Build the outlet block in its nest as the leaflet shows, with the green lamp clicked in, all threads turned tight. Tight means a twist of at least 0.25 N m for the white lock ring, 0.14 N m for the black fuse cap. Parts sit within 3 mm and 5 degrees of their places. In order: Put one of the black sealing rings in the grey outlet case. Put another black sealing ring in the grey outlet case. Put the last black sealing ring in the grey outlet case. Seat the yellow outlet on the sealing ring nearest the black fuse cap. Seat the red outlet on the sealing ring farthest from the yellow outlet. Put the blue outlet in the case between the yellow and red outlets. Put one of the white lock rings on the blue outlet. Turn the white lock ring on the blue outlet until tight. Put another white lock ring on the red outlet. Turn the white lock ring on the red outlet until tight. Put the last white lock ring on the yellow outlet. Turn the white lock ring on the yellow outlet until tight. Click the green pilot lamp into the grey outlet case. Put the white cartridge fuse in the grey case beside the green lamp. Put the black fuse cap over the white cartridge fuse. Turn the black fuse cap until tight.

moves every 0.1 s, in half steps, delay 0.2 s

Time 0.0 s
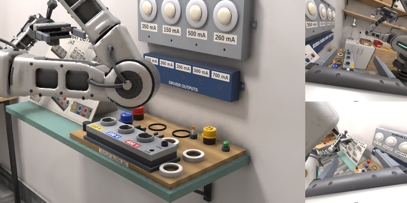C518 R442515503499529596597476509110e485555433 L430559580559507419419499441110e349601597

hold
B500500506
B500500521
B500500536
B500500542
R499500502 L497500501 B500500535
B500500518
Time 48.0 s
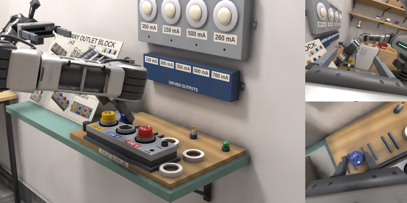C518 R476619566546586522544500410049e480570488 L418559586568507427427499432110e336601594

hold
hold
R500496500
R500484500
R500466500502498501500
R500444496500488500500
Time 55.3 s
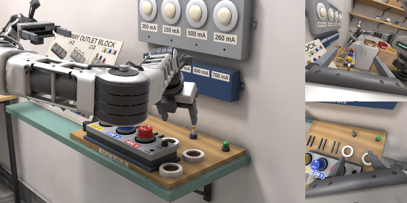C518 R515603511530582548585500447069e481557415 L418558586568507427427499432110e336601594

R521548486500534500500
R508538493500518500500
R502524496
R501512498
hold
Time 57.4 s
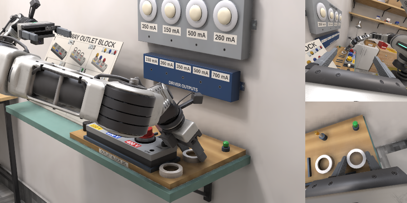C518 R522625507545582535561500421055e483563419 L418558586568507427427499432110e336601594

R500474500
R495454502500496500500
R487434507500488500500
R472424519500472500500
R452426529499454502500
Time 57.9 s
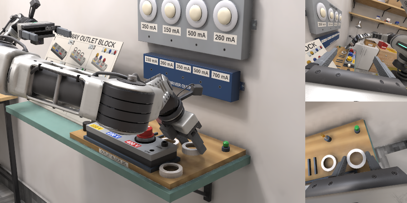C518 R521618508545582536563500422055e482561418 L418558586568507427427499432110e336601594

R434440537499440502500
R422460542500430500500
R419480544500424500500
R416492545502422501500
R415498542502422501500
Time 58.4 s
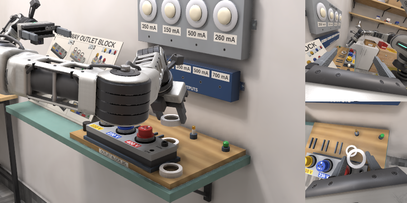C518 R505602516521582553593500463055e482557416 L418558586568507427427499432110e336601594

R414500540500422500500e518502537
R419502535500426500500
R425504532500432500500
R441506525500446500500
R463510514500466500500
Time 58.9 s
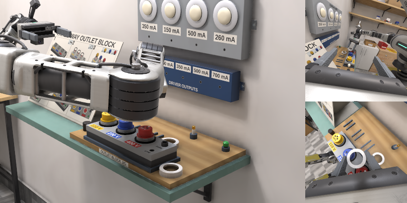C518 R480602528478582553592500538055e487559427 L418558586568507427427499432110e336601594

R483510506500484500500
R495504502500494500500
hold
R500500500
hold
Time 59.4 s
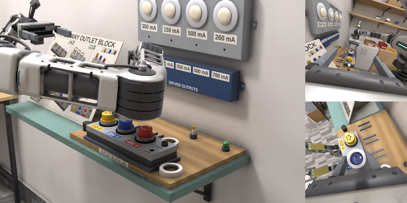C518 R475603530469582548585500553055e488560431 L418558586568507427427499432110e336601594

R500504500
R501508498
R499510497
R498510499
R500510500
R500510500
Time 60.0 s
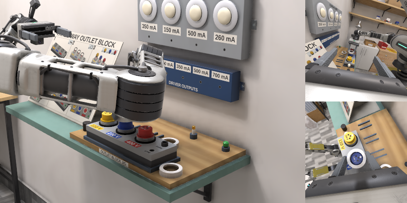C518 R475605530470582548585500553055e488561431 L418558586568507427427499432110e336601594

R500510500
R500512500
R500512500
R500510500
R500508500
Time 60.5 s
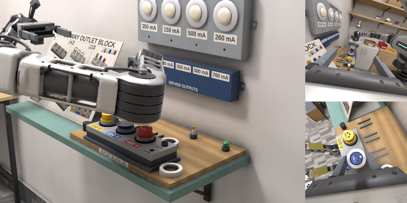C518 R475608530470582548585500553055e488562431 L418558586568507427427499432110e336601594

R500510500
R500510500
R500510500
R500510500
hold
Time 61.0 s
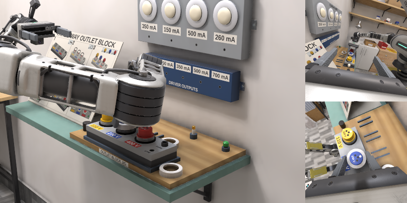C518 R475611530470582548585500553055e487563431 L418558586568507427427499432110e336601594

hold
hold
R502502501500522500500
R504502502500546500500
R504504500500564500500
R504504500500572500500
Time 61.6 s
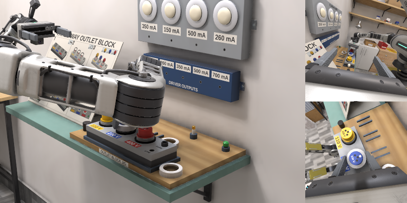C518 R475611530473582550588500548055e487563430 L418558586568507427427499432110e336601594

R504504500500576500500
R504504500500578500500
R503504499500578500500
R504504497500578500500e510520556
R504504497500578500500
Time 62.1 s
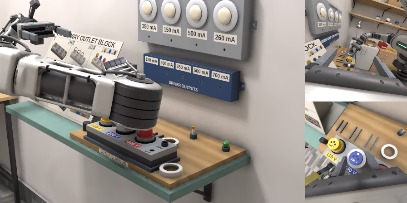C518 R476611530514582556597500477055e487565431 L418558586568507427427499432110e336601594

R504504497500578500500
R503504499500578500500
R501504498499578502500e499522598
R501504498499578502500e501492598
R499504497500578500500e500468596
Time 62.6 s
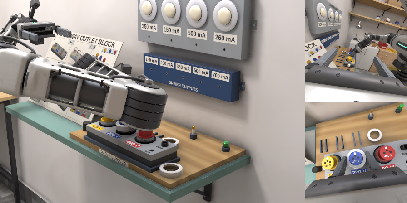C518 R477611529545582536563500422055e489571447 L418558586568507427427499432110e336601594

R499504497500578500500e497456589
R499504497499576502500e492450580
R499502497499568502500e489456565
R499502497500556500500e490466547
R498502499500532500500
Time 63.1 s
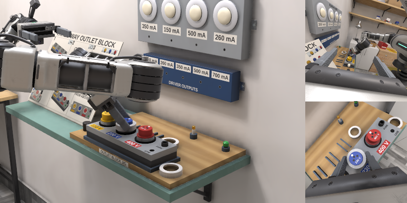C518 R477611528557582497495500400055e488563471 L418558586568507427427499432110e336601594

hold
hold
hold
R500502500500500500513
hold
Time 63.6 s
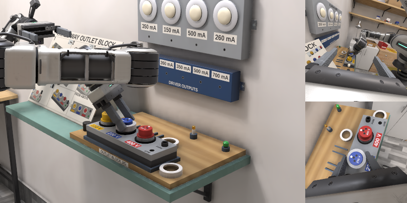C518 R477611528555582483470500405055e487559478 L418558586568507427427499432110e336601594

hold
hold
R500500500499494502500e501490498
R501500503501470507500e510474478
R501500503501440510500
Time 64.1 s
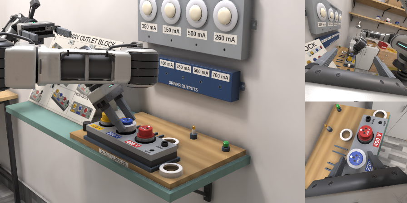C518 R477612528555582483470500405068e487559478 L418558586568507427427499432110e336601594

R501500503500414516500
R500498504497400519500
R497500505495394518500e513478398
R495500504491394516500
R495500502488396514500
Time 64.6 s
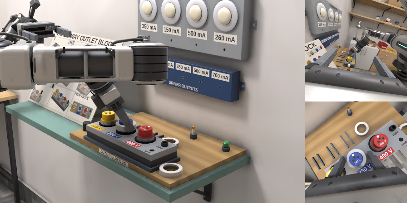C518 R477612529543588517538499408068e491553462 L418558586568507427427499432110e336601594

R496500503487400511500
R496500503486402508500
R496500500484402505500e500488488 Le502500501
R497500496483400502500
R499500497482394499500
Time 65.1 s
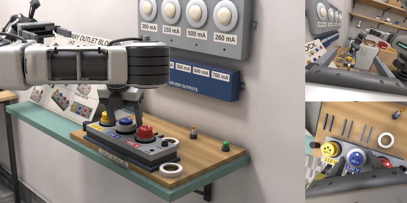C518 R476612529505595530599500486068e491549444 L418558586568507427427499432110e336601594

R499502497482392495500
R499502497484392491500
R499502497486392488500e500488546
R501502498488392484500
R500502500491392484500
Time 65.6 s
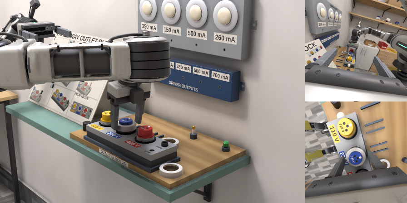C518 R476612529489599510566500575068e491547453 L418558586568507427427499432110e336601594

R500502500495392484500
R500502500499392486500
R500502500500394491500
R500502500500394496500e500494500
R500502500500392500500
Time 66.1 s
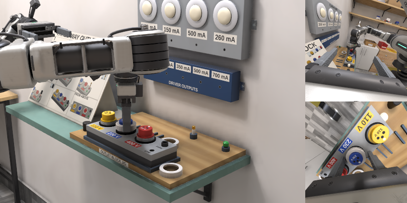C518 R476612529499600500481500598068e491547459 L418558586568507427427499432110e336601594

R500500500500392500500
R500500500500394500500
R501500498500402500500
R500502500500414500500
R500502500500442500500
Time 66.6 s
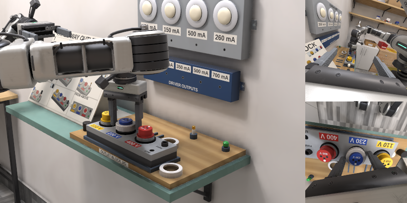C518 R476613529500600500405500530068e491547459 L418558586568507427427499432110e336601594

R500500500500474500500
hold
hold
R500500500500502500477
hold
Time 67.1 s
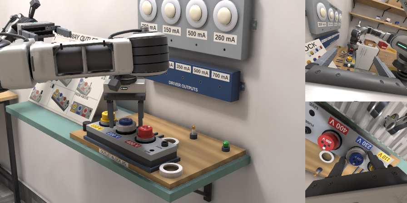C518 R476613528500600500400500503068e491547459 L418558586568507427427499432110e336601594

R500500500500500500500
hold
R500500500500508500500
R500500500500536500500e500494500
R500502500500566500500
R500502500500590500500
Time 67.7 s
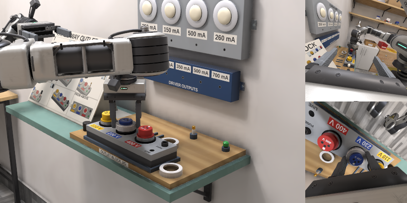C518 R476613528500600500400500506056e491547459 L418558586568507427427499432110e336601594

R500502500500604500500
R500502500500610500500e499492502
R500502500500610500500
R500502500500610500500
R500502500500612500500
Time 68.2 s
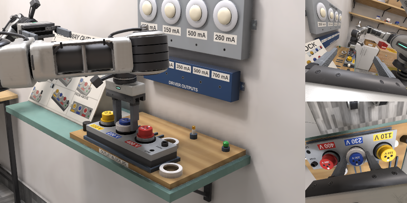C518 R476613528500600500437500578056e491546459 L418558586568507427427499432110e336601594

R500502500500612500500
R500500500500612500500
R500500500500612500500
R500500500500610500500e500496500
R500500500500610500500
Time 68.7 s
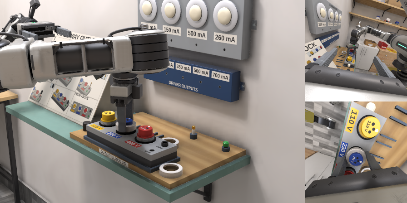C518 R476613528500600500535500594056e491546459 L418558586568507427427499432110e336601594

R500500500500612500500
R500500500500612500500e499492502
R500500500500610500500
R500500500500610500500
R500500500500612500500
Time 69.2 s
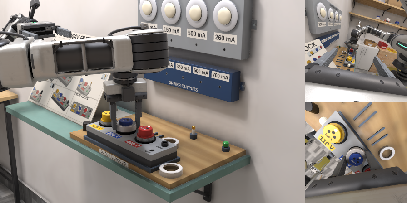C518 R476613529500600500598500517056e491545459 L418558586568507427427499432110e336601594

R500500500500612500500
R500500500500610500500
R500500500500610500500e499492502
R500500500500612500500
R500500500500612500500
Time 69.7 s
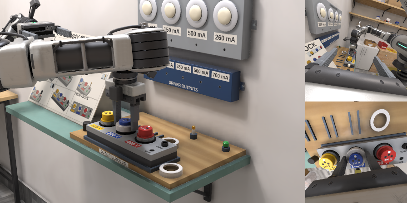C518 R476613529500600500565500424056e491546459 L418558586568507427427499432110e336601594

R500500500500612500500
R500500500500610500500
R500500500500608500500
R500500500500596500500e499492502
R500500500500576500500
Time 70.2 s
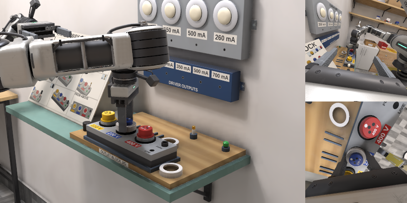C518 R476613528500600500468500405056e491545459 L418558586568507427427499432110e336601594

R500500500500544500500
hold
hold
R500500500500500500511
hold
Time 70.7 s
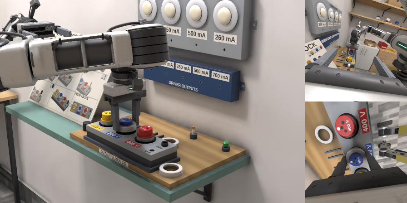C518 R476613528500600500422500437056e491544459 L418558586568507427427499432110e336601594

hold
R500500500500480500500
R500500500500448500500
R500500500500418500500
R500500500500400500500
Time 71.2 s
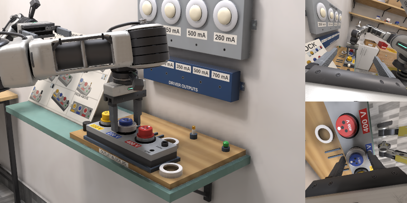C518 R476613528500600500426500433067e491544459 L418558586568507427427499432110e336601594

R500500500500392500500
R502500501500390500500e500498500
R502500501500388500500
R500500500500388500500
R498502499500388500500
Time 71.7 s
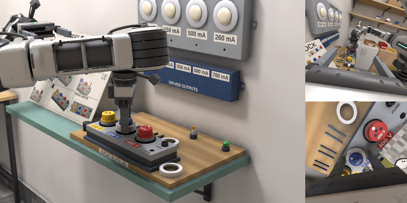C518 R476613529500600500507500400067e491545459 L418558586568507427427499432110e336601594

R500500500500390500500
R500500500500390500500e500498500
R500500500500388500500
R500500500500388500500
R500500500500388500500
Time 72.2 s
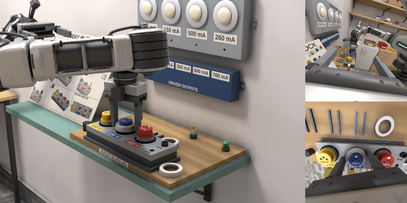C518 R476613529500600500590500456067e491546459 L418558586568507427427499432110e336601594

R500500500500388500500
R500500500500390500500e500500500
R500500500500390500500
R500500500500388500500
R500500500499388502500
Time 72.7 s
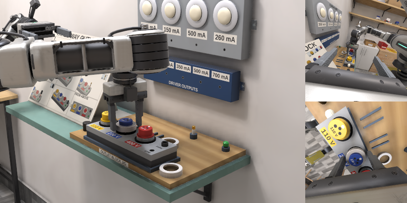C518 R476613529500600500583500555067e491546459 L418558586568507427427499432110e336601594

R500500500500388500500e499494502
R500500500500388500500
R500498500500390500500
R500500500500390500500
R500502500500388500500
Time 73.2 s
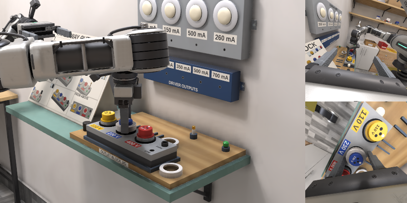C518 R476613529500600500484500599067e491546459 L418558586568507427427499432110e336601594

R500500500500388500500
R500500500500390500500e500498500
R500500500500398500500
R500500500498410499500
R500500500498440499500
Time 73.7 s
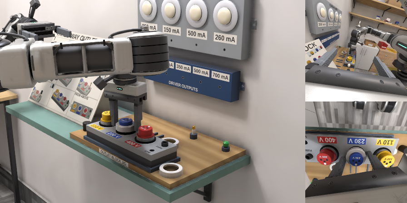C518 R476613529500600500411500546067e491547459 L418558586568507427427499432110e336601594

R500500500500474500500
hold
hold
R500500500500500500478
hold
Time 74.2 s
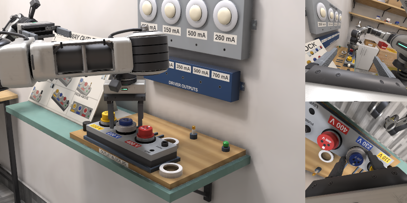C518 R476613529500600500400500501067e491547459 L418558586568507427427499432110e336601594

hold
hold
hold
R500500500500520500500
R500500500500552500500
R500500500500580500500
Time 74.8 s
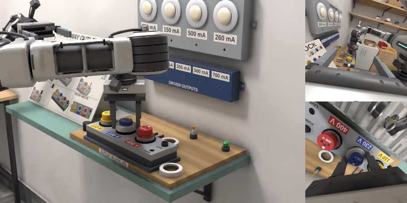C518 R476613529500600500400500503055e491547459 L418558586568507427427499432110e336601594

R500500500500600500500e499492502
R500500500500608500500
R500500500500610500500
R500500500500612500500
R500500500500612500500
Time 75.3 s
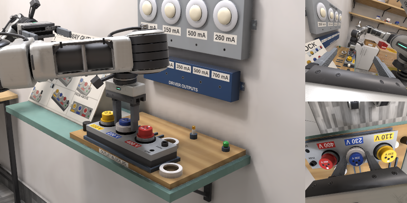C518 R476613529500600500443500582055e491547459 L418558586568507427427499432110e336601594

R500500500500610500500
R500500500500610500500e500496500
R500500500500612500500
R500500500500612500500
R500500500500610500500e499492502
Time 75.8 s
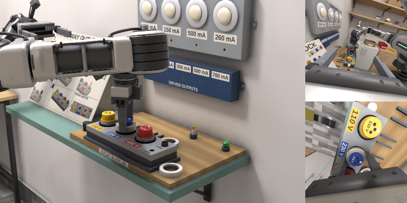C518 R476614528500600500542500591055e491546459 L418558586568507427427499432110e336601594

R499500502500610500500
R499500502500612500500
R500500500500612500500
R502500501500610500500
R502500501500610500500
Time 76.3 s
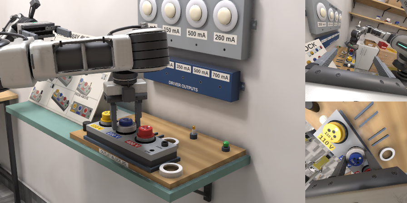C518 R476614528500600500600500510055e491546459 L418558586568507427427499432110e336601594

R502500501500612500500
R502500501500612500500e499490502
R502500501500612500500
R502500501500612500500
R502500501500610500500
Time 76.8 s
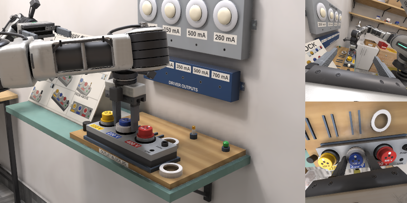C518 R476614528500600500567500426055e491545459 L418558586568507427427499432110e336601594

R502500501500610500500
R502500501500612500500
R502500501500612500500
R502500501500602500500e499492502
R502500501500588500500
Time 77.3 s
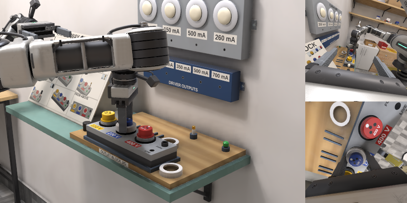C518 R476614529500600500470500405055e491545459 L418558586568507427427499432110e336601594

R502500501500560500500
R502500501500528500500
hold
hold
R500500500500498500512
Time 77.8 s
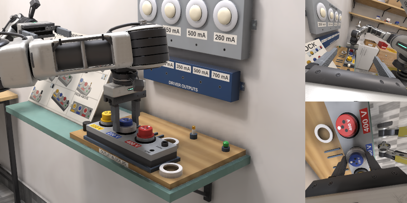C518 R476614529500600500424500435055e491544459 L418558586568507427427499432110e336601594

hold
hold
hold
R500500500500492500500
R500500500500464500500
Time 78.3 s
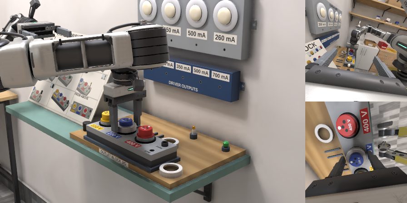C518 R476614529500600500424500435067e491544459 L418558586568507427427499432110e336601594

R500500500500434500500
R500500500500410500500
R501500498500396500500
R501500498500390500500
R500500500500388500500e500496500
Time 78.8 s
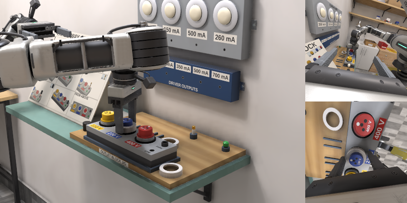C518 R476614529500600500479500402067e491545459 L418558586568507427427499432110e336601594

R500500500500388500500
R500500500500388500500
R500500500500388500500
R500500500500388500500
R500500500500390500500
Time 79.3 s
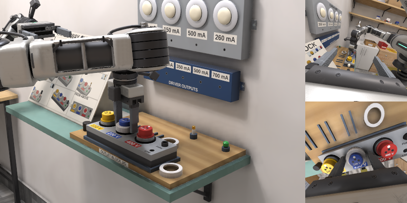C518 R476614529500600500574500433067e491546459 L418558586568507427427499432110e336601594

R500500500500390500500e500498500
R500500500500388500500
R499500502500388500500
R500500500500388500500
R500500500500388500500e500500500
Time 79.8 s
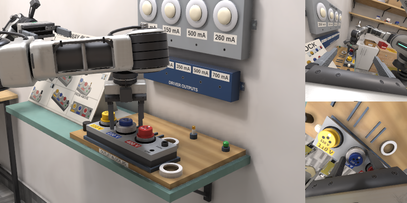C518 R476614529500600500598500520067e491546459 L418558586568507427427499432110e336601594

R500500500500388500500
R500500500500390500500
R500500500500390500500
R500500500500388500500e499494502
R500500500500388500500
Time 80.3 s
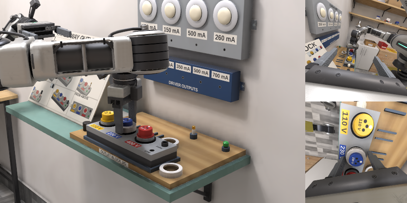C518 R476614529500600500533500594067e491547459 L418558586568507427427499432110e336601594

R500498500500388500500
R500500500499388502500
R500502500499390502500
R500500500500390500500
R500500500500392500500e500496500
